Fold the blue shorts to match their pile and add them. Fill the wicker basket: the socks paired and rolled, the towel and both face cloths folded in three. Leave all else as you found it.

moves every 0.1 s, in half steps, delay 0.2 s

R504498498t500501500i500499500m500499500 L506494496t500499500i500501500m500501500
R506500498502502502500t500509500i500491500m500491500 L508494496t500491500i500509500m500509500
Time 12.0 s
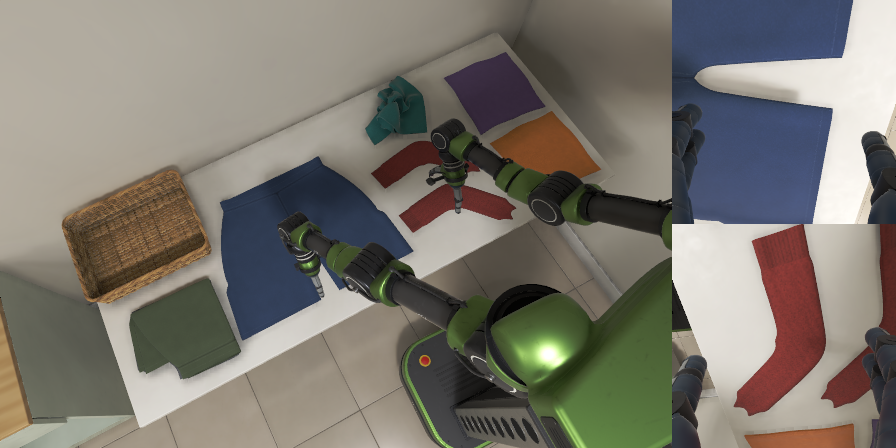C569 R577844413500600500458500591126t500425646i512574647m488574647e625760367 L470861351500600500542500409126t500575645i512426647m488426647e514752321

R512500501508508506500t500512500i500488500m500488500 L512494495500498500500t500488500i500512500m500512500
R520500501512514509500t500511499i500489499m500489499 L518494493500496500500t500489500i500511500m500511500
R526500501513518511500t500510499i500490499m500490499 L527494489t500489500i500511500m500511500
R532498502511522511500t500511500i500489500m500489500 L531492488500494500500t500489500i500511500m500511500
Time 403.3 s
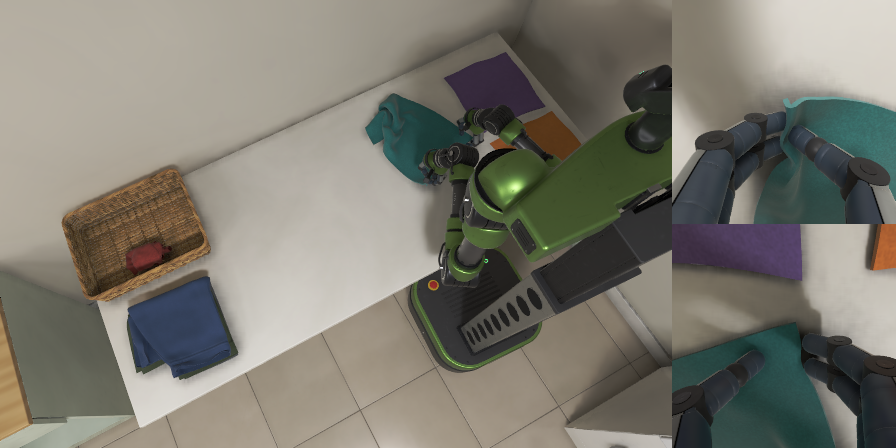C569 R609882483496600505556506418031t500476645i512523646m488524646e679829402 L572875439500600500418500557000t500512645i512496646m488495647e579828344

R498504502t500505500i500496500m500496500
R498504502t500505500i500496500m500496500
R498504502t500505500i500496500m500496500
R498504500500500500500t500505500i500496500m500496500
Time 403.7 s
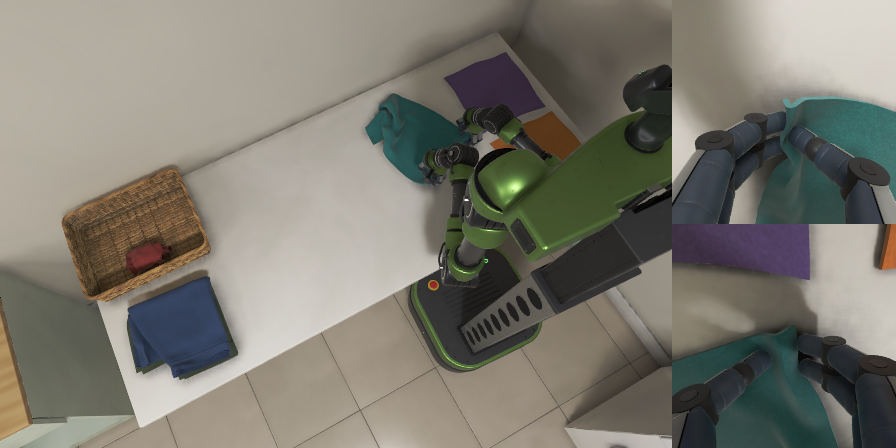C569 R608882484496600506556507418020t500481645i512519646m488519646e678829403 L572875439500600500418500557000t500512645i512496646m488495647e579828344

Rt500505500i500496500m500496500
Rt500505500i500496500m500496500
R502504496t500504500i500496500m500496500
Rt500504500i500496500m500496500
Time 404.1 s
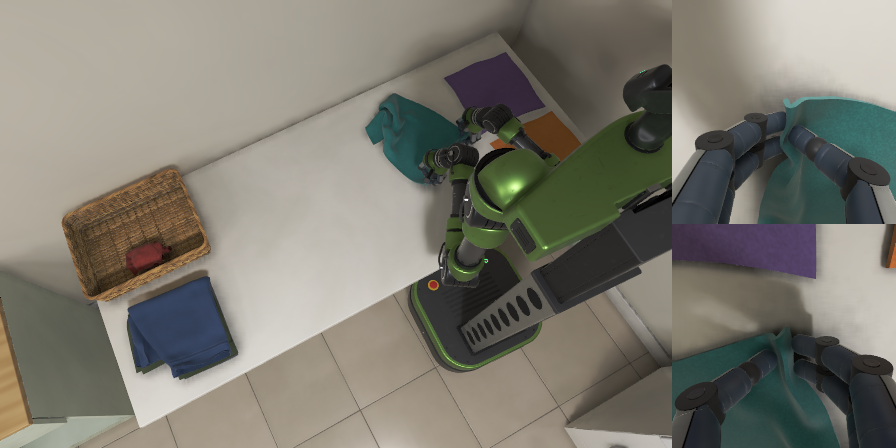C569 R607882485496600506556508418011t500487645i512514646m488514646e677829403 L572875439500600500418500557000t500512645i512496646m488495647e579828344

Rt500504500i500496500m500496500
Rt500504500i500496500m500496500
Rt500499500i500495500m500495500
Ri500495500m500495500
Ri500494500m500494500
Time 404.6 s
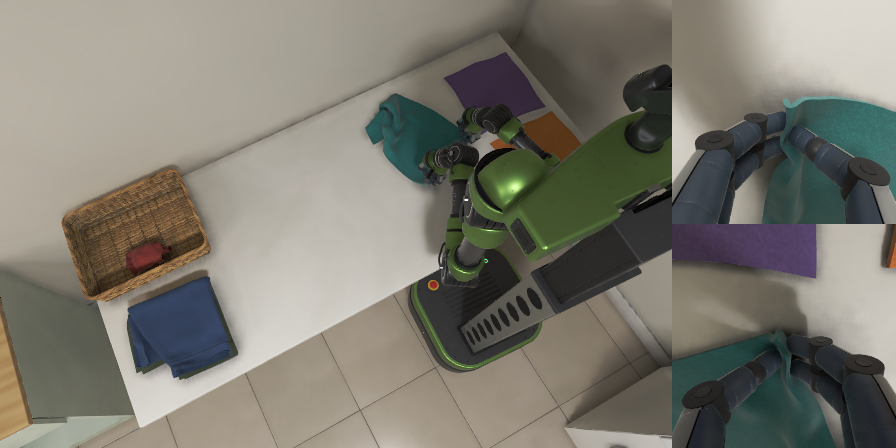C569 R607882485495600506556508418003t500490646i512510647m488510647e678829403 L572875439500600500418500557000t500512645i512496646m488495647e579828344

Ri500494499m500494499
Ri500493499m500493499
Rt500504499i500496498m500495498
Rt500516492i500487493m500487493 L500498500
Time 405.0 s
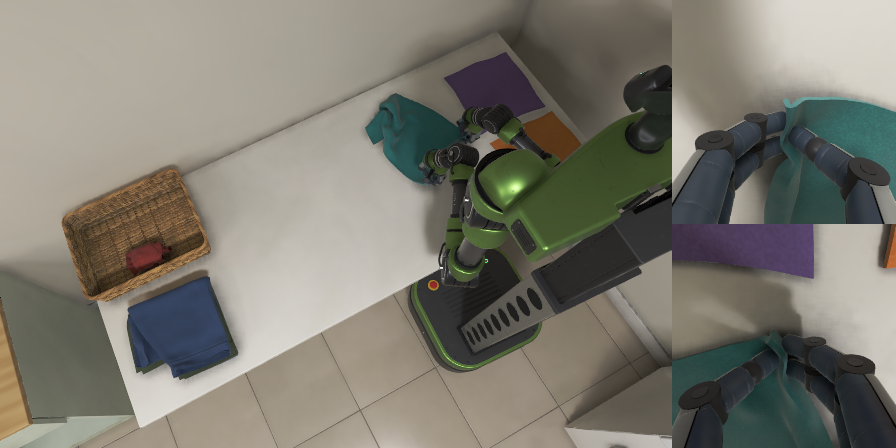C569 R607882485496600506556507418002t500487646i512506648m488506648e678829403 L572875439500600500418500557000t500512645i512496646m488495647e579828344

R500498500500502500500t500527485i500478488m500478488 L496494504500502500500
R502490502t500531481i500474485m500475485 L491490510502504502500
R502478504502504500500 L487484515504506504500
R500466506504506502500i500476486 L485478521506508506500
R498456508506508504500 L480472527508510508500
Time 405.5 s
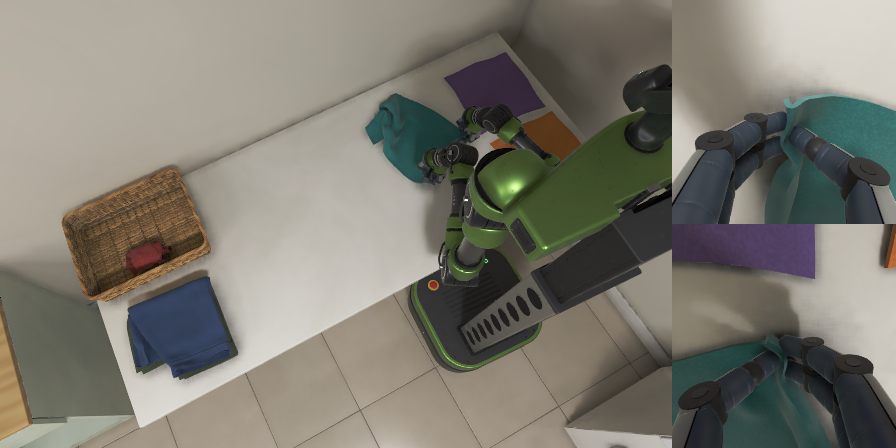C569 R607882485496600506556507417000t500489645i512504646m488504646e677829403 L571875440500600500418499558000t500512645i512496646m488495647e579828344

R499450512506508504500 L476468533508512508500
R499442514508508504500 L470460538509514511500
R497434518508510504500 L468454544509514513500
R495426520510512505500 L465448548511516515500
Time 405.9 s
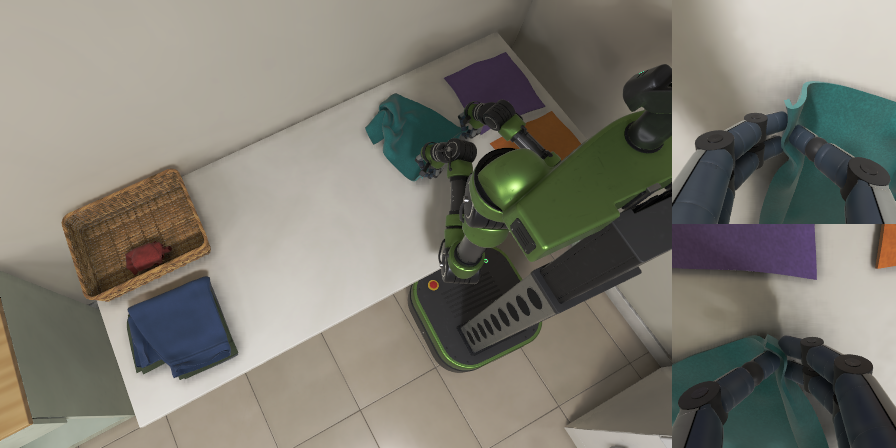C569 R607875487494599509552511415000t500489645i512504646m488504646e677829403 L568870445495600504422494562000t500512645i512496646m488495647e579829346

R491422524512512505500 L467442550513516515500
R491420524512510505500 L467438550513514513500
R489420525514506507500 L469434548513512511500
R488420527516504507500 L469432548513510511500
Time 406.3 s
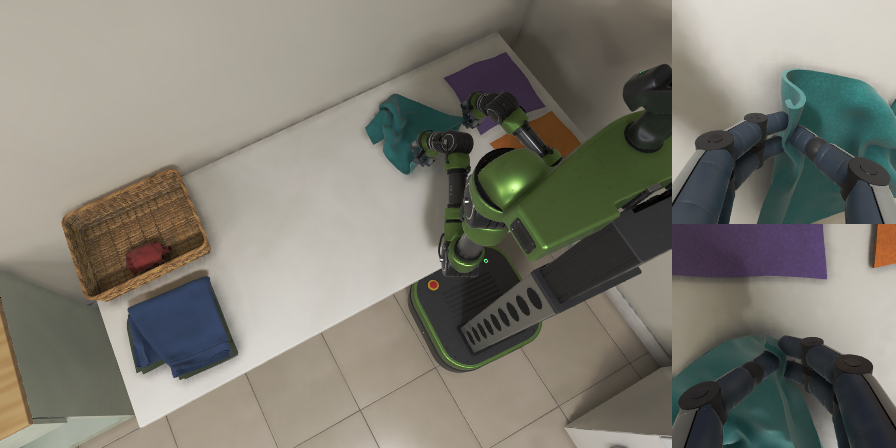C569 R606863491492599515546517413000t500489645i512504646m488504646e676829405 L561862454488599511429484568000t500512645i512496646m488495647e580829351

R486422529516504507500 L471430546513510511500
R484422531516504507500 L473428547513510511500
R482424533516506507500 L473426547513508513500
R482424533516506507500 L473426545513508513500
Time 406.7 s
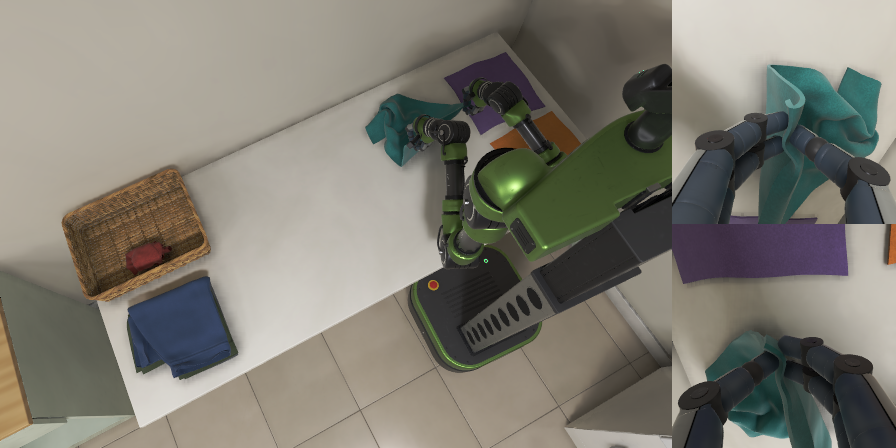C569 R604849496489596524543526413000t500489645i512504646m488504646e673828408 L556850463483597520435474571000t500512645i512496646m488495647e580829358

R482424535516504507500 L473424545513510511500
R482424533518504509500 L475422545513510511500
R484422535518504509500 L476422543513510511500
R484424533518504507500 L478424543513508511500
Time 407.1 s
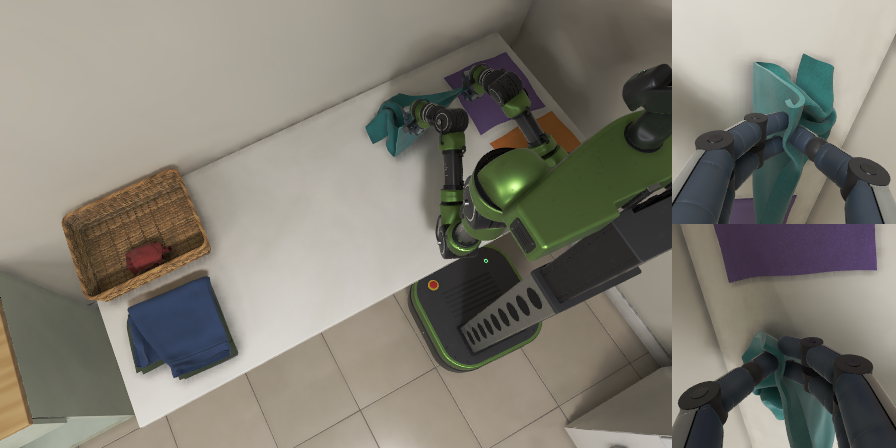C569 R600835503486593533539536415000t500489645i512504646m488504646e668827413 L551837472478593528441464572000t500512645i512496646m488495647e579828365

R482424535516504507500 L478422543515508511500
R482424535516504507500 L478422543515508511500
R482424533516504507500 L478424543515508511500
R484422533518502507500 L478424543515506511500
